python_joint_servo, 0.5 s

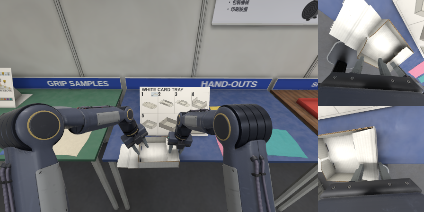R joints -24 49 -20 86 6 48 6, 531 -83 858, 1 16 -99, 1 -99 -16, 43. L joints -6 40 5 89 -8 53 51, 511 83 906, -2 -29 -96, 58 -78 23, 42. Torso joints 484. Base. Camera 60 0 1511, 80 0 -61, 0 -100 0
right.servo_j([-0.421, 0.857, -0.347, 1.502, 0.098, 0.839, 0.113])
right.gripper.move(0.043)
left.servo_j([-0.110, 0.701, 0.093, 1.553, -0.135, 0.923, 0.889])
left.gripper.move(0.042)
torso.move(0.484)
base.move(0.000, 0.000, 0.000)

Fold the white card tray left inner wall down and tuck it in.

right.servo_j([-0.421, 0.861, -0.348, 1.503, 0.097, 0.836, 0.114])
left.servo_j([-0.062, 0.729, 0.167, 1.482, -0.227, 0.972, 0.555])
left.gripper.move(0.045)
